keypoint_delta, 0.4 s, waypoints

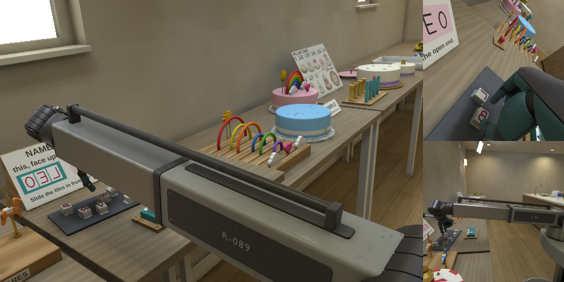R -326 436 909, 0 100 0, 69 0 72, 13, tips 15 25 121, 15 70 123, 7 37 86, -9 31 78, -19 32 70. Base. Camera 1358, -2 34 94, 100 6 0

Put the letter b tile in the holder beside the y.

R501509499497500497503500504t500497500i500501500m500500500r500500500l500500501 B500500500
